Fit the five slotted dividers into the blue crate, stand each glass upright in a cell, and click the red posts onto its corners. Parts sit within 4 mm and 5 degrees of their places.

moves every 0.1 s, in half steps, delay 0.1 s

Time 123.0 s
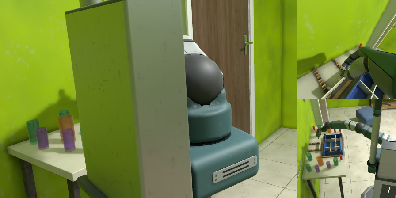C512 R454565604458590510524500597013t515533625i521560626m505561625e496504486

R496496498509474477500
R496496498509474477500
R496498498509474477500
R496500497509474477500
R496498497509474477500
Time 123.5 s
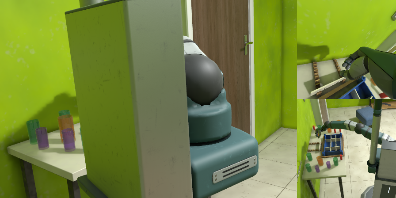C512 R454564604476597510498489599013t515533625i521560626m505560625e495505486

R496496497509474477500
R496498497509474477500
R496500497509476479500
R496500497509476479500
R495500495509474477500
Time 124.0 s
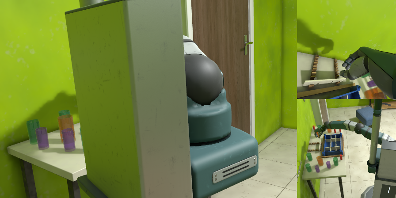C512 R453564604494599516472483594013t515533625i521560626m505560625e494504486

R495500495511474476500
R495500495511474476500
R497502494509476477500
R498504496509476477500
R496506497511476476500
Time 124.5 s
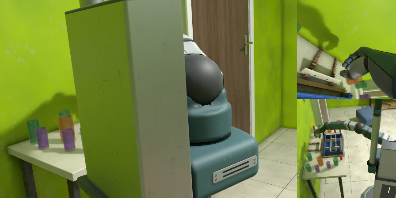C512 R453565603511596526447484583013t515533625i521560626m505560625e493502485

R496506497511476476500
R498504496511476476500
R497506494509476475500
R497512494509476477500
R497534494508482481500
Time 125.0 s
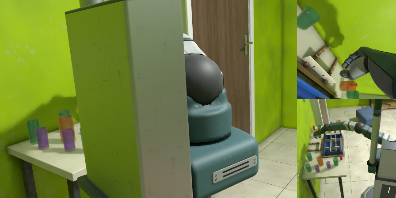C512 R453567602524589539426490567013t515533625i521560626m505560625e492500484

R497556494505488487500
R498568496503494494500
R498562498
R500538498500500500500
hold
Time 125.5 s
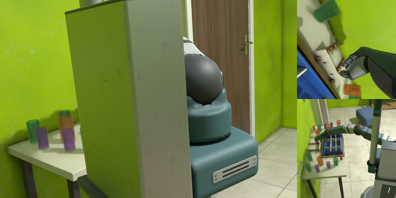C512 R452581602527586543422493562013t515533625i521560626m505560625e491506485

hold
hold
hold
R500518502
R502534504500502502500
R502538504
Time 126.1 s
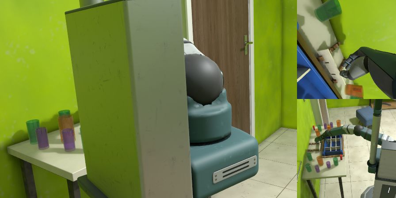C512 R452583602527586543422493562013t515533625i521560626m505560625e491507485

R502532500
R500528498500500500500
R500524500
R500514500
hold
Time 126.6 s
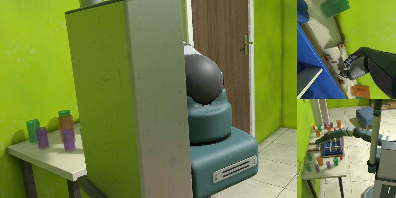C512 R452591602526586543423493563013t515533625i521560626m505560625e491513487

hold
Rt501506500i500494500m500495500
hold
Rt500506500i500494500m500495500
Rt500506500i500494500m500495500
Rt500502500i500498500m500495500
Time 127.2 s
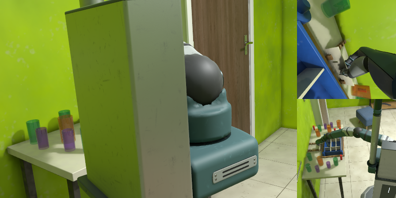C512 R452591602526586543423493563003t515538625i521555626m505556625e491513487

R500500500t500503498i500496498m500499499
Rt501508497i500495497m500499498
Rt501512496i500493497
Rt501511497
R500494500t501509497m500498499
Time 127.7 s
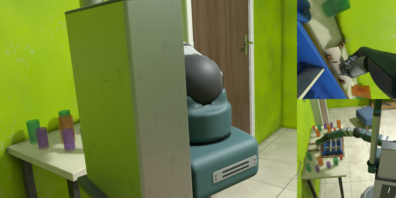C512 R452592602526586543423493563000t515539624i522554626m505555625e491513487

R500476500m500497499
R500456500
R500440498
R500428498
R502414500
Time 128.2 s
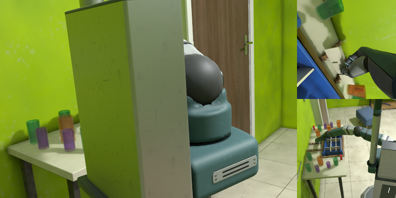C512 R452582602526586543423492563000t515539624i522553626m504555625e491506485

R502404500
R502410500
R502430498
R502462500
hold
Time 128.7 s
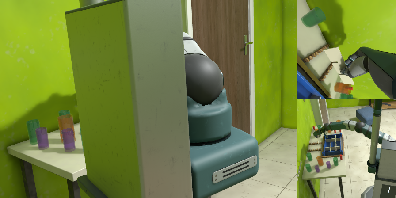C512 R453561602526586543423493563000t515539624i522553626m504555625e492497482

R500498500
hold
hold
hold
B500500499
B500500493
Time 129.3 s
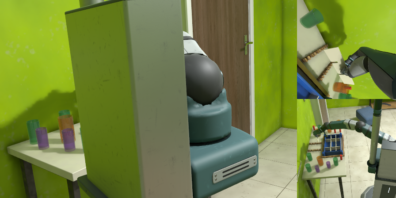C512 R453560602527586543423493563000t515539624i522553626m504555625e492497482

B500500481
R504500499 B500500466
R504500501 B500500454
B500500443
R502500500 B500500435
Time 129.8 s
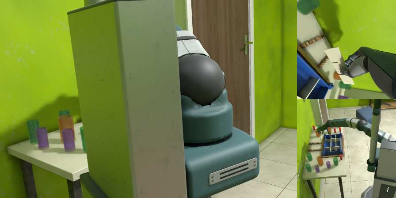C512 R476560607531586540430493571000t515539624i522553626m504555625e504497483

B500500429
B500500426
B500500425
B500500426
R502498499500500500500 B500500431
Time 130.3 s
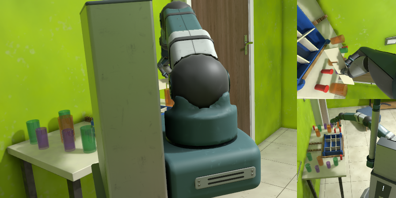C512 R533560607541586530452493587000t515539624i522553626m504555625e526497481

B500500439
R499500498 B500500448
R497500500 B500500459
B500500472
R497498500 B500500486
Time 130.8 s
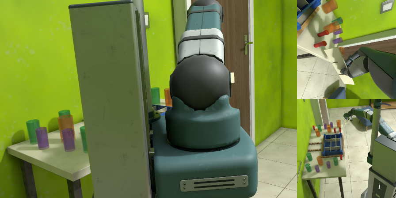C512 R573560598546586521470493595000t515539624i522553626m504555625e541497476

R496498501 B501500497
B504500504
B509500509
B513500513
B517500516
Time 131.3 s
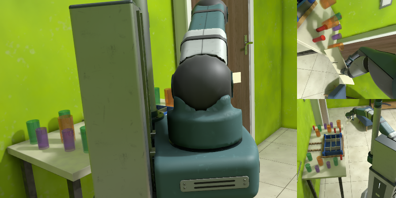C512 R575560598546586521470493595000t515539624i522553626m504555625e543497476

B521500519
B525501523
R500500500 B529501528
B533501530
B537501533
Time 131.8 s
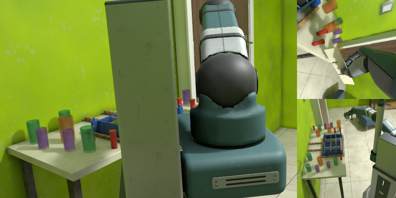C512 R570560603544586525462493592000t515539624i522553626m504555625e549497479

R500500500500500500500 B541501537
Rt502509497i498493497 B544502541
B547502544
B550502547
B554503549
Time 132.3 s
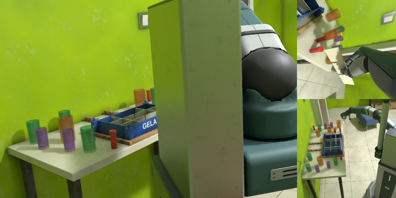C512 R562560611539586531448493585000t515539624i520553625m504554625e561497486

B557503553
B560503554
R500500500 B562503555
B564504559
B566504562
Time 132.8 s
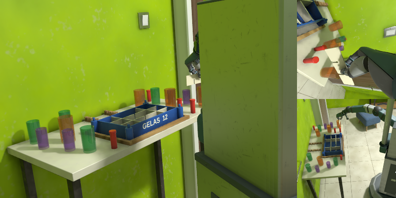C512 R550560620532586539432493573000t515539624i520553625m504554625e574497498

B568504563
B571504563
B572505566
B573505568
R496500498 B574505568
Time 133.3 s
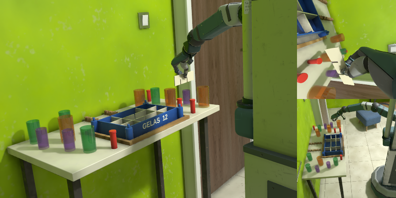C512 R532560627521587545416493554000t515539624i520553625m504554625e585497515

B575505567
B576505569
B576505569
B576506570
B576506570
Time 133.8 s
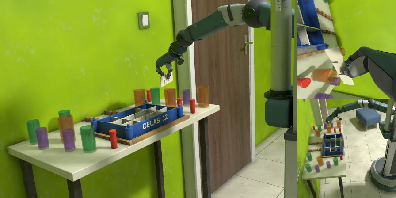C512 R512560630509587549405493530000t515539624i520553625m504554625e593497535

B576506568
B576505567
B575505567
B574505567
B572505565
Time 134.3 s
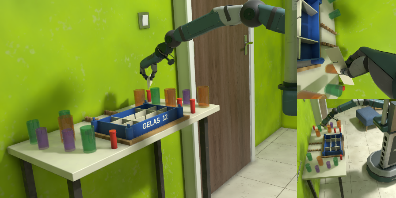C512 R492560627496587550400493504000t515539624i520553625m504554625e595497558

B570505563
B569505562
B567505560
Rt501510497i500494498 B565504557
R500498500 B563504553
